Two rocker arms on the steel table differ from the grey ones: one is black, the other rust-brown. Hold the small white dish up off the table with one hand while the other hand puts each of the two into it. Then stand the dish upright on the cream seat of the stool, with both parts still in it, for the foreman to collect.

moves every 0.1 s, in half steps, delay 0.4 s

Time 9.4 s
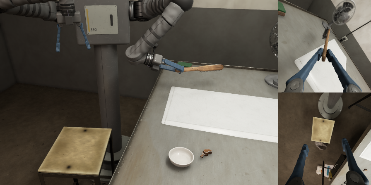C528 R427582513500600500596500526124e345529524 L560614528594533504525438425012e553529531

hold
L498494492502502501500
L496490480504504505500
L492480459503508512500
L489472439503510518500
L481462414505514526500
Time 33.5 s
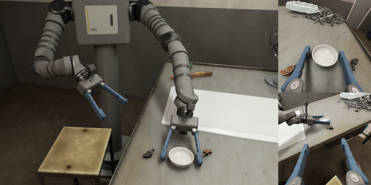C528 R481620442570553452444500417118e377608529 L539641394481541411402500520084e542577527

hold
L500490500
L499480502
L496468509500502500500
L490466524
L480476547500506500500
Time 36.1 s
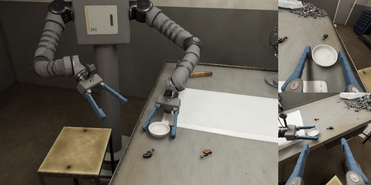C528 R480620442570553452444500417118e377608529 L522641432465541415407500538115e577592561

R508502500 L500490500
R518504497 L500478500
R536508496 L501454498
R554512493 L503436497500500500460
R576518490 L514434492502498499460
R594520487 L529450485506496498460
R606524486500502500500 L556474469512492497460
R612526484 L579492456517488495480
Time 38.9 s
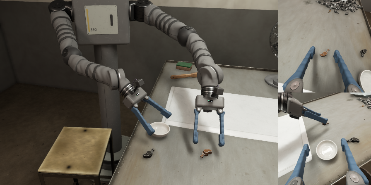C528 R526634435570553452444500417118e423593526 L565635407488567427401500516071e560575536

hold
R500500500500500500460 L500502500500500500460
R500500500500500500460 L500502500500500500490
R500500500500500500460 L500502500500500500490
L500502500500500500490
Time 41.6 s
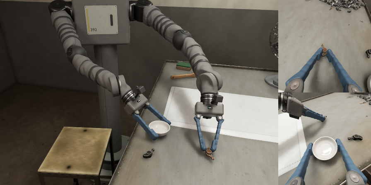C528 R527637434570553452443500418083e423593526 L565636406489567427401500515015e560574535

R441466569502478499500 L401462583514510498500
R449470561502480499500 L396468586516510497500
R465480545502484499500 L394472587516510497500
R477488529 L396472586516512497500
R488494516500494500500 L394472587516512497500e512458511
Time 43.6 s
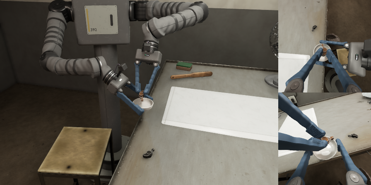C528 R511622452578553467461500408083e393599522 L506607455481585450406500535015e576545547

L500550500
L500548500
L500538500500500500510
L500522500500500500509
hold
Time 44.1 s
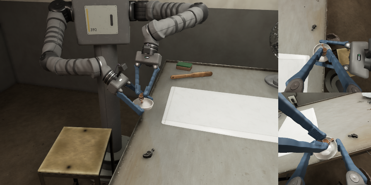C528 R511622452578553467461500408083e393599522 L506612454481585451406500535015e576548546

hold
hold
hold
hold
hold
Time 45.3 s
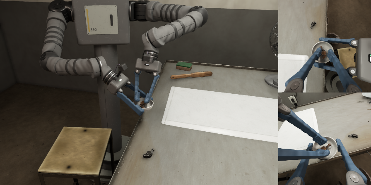C528 R511622452578553467461500408083e393599522 L506616454481585450406500535024e576548546

L509490414489508505500
L513516394485510506500
L514536383483510507500
L514554383482512509500
L512568390481512507500
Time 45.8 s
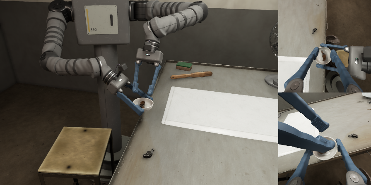C528 R511622452578553467461500408083e393599522 L507605447479583449407500537046e574546544

L512580399481512507500
L511584403481510507500
L511580416483508507500
L509570429485508506500
L506550448488506503500
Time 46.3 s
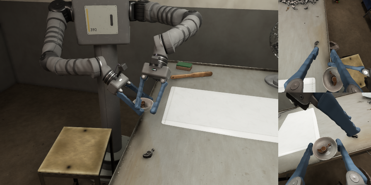C528 R511622452578553466461500408083e393599522 L509614423469576442411499546046e564558535

L505534465492502502500
L503518482494500502500
hold
hold
hold
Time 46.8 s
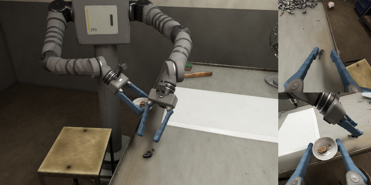C528 R511622452578553467461500408083e393599522 L511629408462568438414499552046e551572529

hold
L501510496
L501520489
L500538485
L501550483
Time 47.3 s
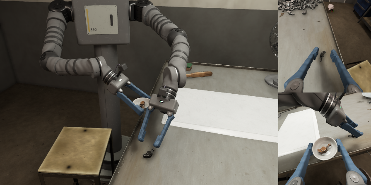C528 R511622452578553467461500408083e393599522 L511630406461567436414500552046e550573529

L499550488
L500540492
L501522498
hold
hold
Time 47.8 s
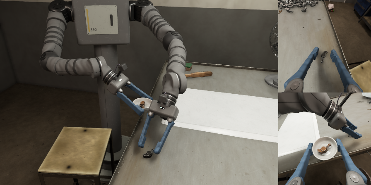C528 R511622452578553467461500408083e393599522 L511638404461567437414500552046e542577527

L499500498500500500460
L499500498500500500460
L499500498500500500460
hold
hold
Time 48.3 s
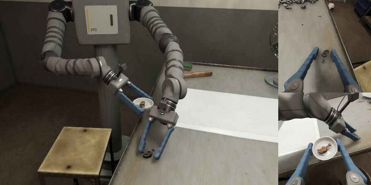C528 R511622452578553467461500408083e393599522 L512641403461567436414500552046e539579526

L500500500500500500465
hold
hold
hold
hold
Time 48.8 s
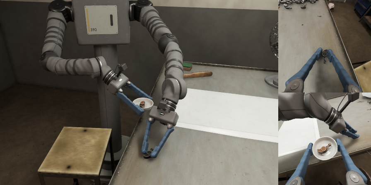C528 R511622452578553467461500408083e393599522 L512641403461567436414500552018e539579526

L501490502
L499478502
L501452502
L500432506
L500414523502498499500
L497406547504496499500
L495414576507492496500
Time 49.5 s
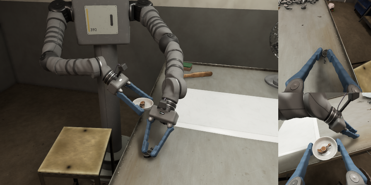C528 R511622452578553467461500408083e393599522 L511639403462567436414500552018e541577526

L493428600510490497500
L492444615512488497500
L491452621512488497500
L491454621512488497500
L493456619512488497500e557446552
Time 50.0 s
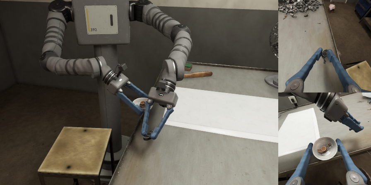C528 R511622452578553467461500408083e393599522 L511621412465569436412501548018e561564534

L493460606510488497500
L493468590509490495500
L496476566
L498484542506496498500
L500492521
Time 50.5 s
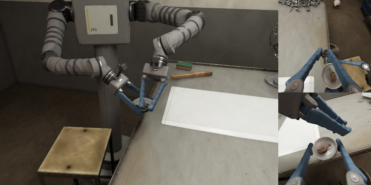C528 R511622452578553467461500408083e393599522 L509610437473574438408500540018e576552546

hold
L499498502
hold
hold
L500510500
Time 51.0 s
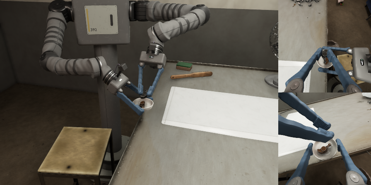C528 R511622452578553467461500408083e393599522 L509606449477577440406500535018e579549550

L500522500
L500540500
L500550500
L500548500
L500538500500500500510
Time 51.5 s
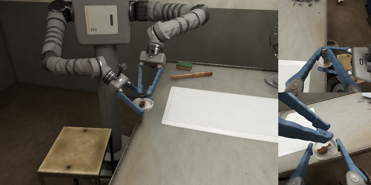C528 R511622452578553467461500408083e393599522 L509608449477577440407500536018e579549550

L500522500499500498509
hold
hold
hold
hold
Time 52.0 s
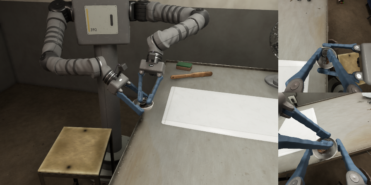C528 R511622452578553467461500408083e393599522 L509616449477577440407500536023e579554549

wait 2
L500492500
L500480500
L500458500e502474501
R498500501 L502438501501498502540
R491502505 L514426506500498500540
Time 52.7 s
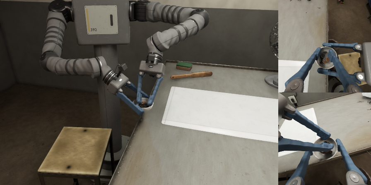C528 R511622452578553467461500408083e393599522 L509617449477577440407500536027e579554549

R480506510500502500500 L531426514500496500540
R458516520500504500500 L558436527500492500540
R437524529499506498500 L580448537500488500540
R414536540499506498500 L598458544500486500530
R399540548500508500500e400552550 L601464546500486500500
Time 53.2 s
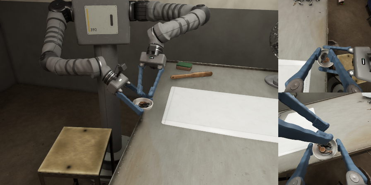C528 R510622453578553466460500408083e392600522 L511604450478577440406500534027e581548551

R390544553502508499500 L593468542500488500500
R387546556502508499500 L580474537502490499500
R385548554502508499500 L558482527502492499500
R385550554500508500500 L539488518
R386552554500510500500
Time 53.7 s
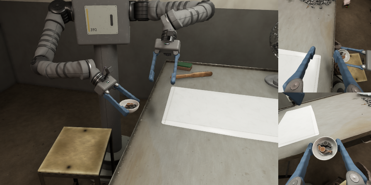C528 R492630461576553462455500411083e373610530 L530594459484576437403500525070e591545567

R388554553500510500500 L507498502
R390558553500508500500
R392560550500508500500
R392564552500508500500
R394568550500510500500
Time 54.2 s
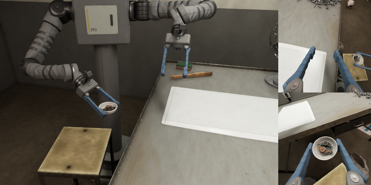C528 R467641473573553457449500414083e350617547 L538592462486577437402500522070e594545573

R397574548501508502500
R401578545501508502500
R408586543500508500500
R414594541500508500500e456484563
R423604537500506500500
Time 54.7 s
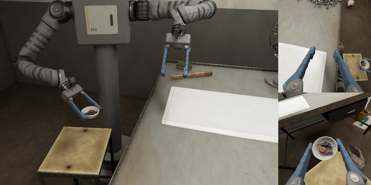C528 R444655484570553452443500418083e332617567 L538592462486577437402500522070e594545573

R434612532501506502500
R454620522
R473624514
R487614506
R492598502
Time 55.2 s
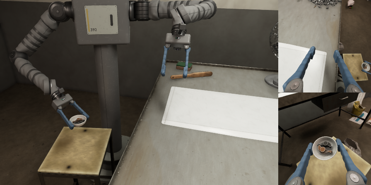C528 R425676492567553448439500421083e324614580 L538592462486577437402500522070e594545573

R496572501
R498548501
R498526501
R500510500
hold
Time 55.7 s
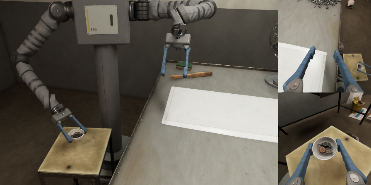C528 R422699494567553448438500421083e328616574 L538592462486577437402500522070e593545573

hold
hold
R500506500
R500516500
R500530500
R500542500
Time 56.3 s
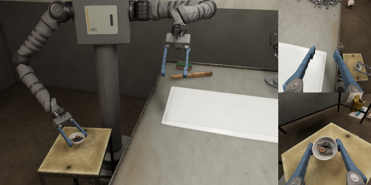C528 R422702494566553448438500421083e329617573 L538592462486577437402500522070e593545573

R499542498
R500536500
R500524500
R498518501500500500530
R498512499
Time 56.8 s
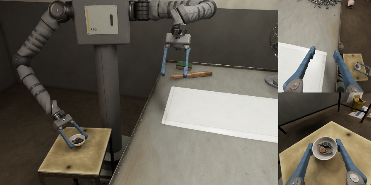C528 R422708494567553448438500421083e332618569 L538592462486577437402500522070e593545573

R500506500
hold
hold
hold
hold
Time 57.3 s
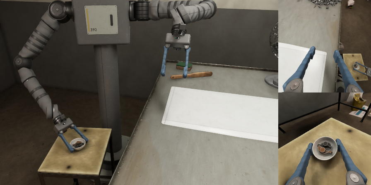C528 R422713494567553448438500421084e334618566 L538592462486577437402500522070e593545573

hold
R497490503
R493478506
R486456510
R480438516
R465416525
R458404533
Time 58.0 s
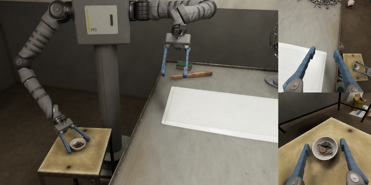C528 R422712494567553448438500421113e333618568 L538592462486577437402500522070e593545573

R456404536
R462416534
R472438525499500498500
R482458516
R492478509
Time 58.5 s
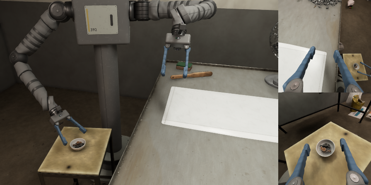C528 R415696499566553448438500421113e321611580 L538592462486577437402500522070e594545573

hold
hold
hold
hold
hold
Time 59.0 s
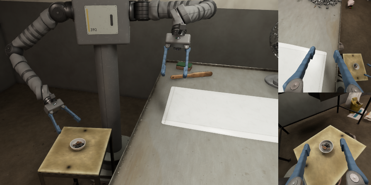C528 R410685503567553448438500421113e315606586 L538592462486577437402500522070e594545573

hold
hold
hold
hold
hold
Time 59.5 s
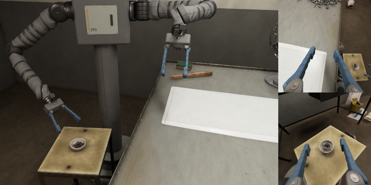C528 R410685503567553448438500421113e315606586 L538592462486577437402500522070e593545573

hold
hold
hold
hold
hold
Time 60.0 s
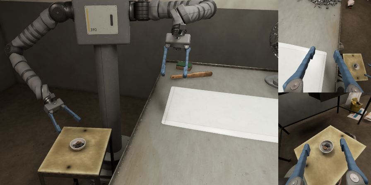C528 R410685503567553448438500421113e315606586 L538592462486577437402500522070e593545573

done
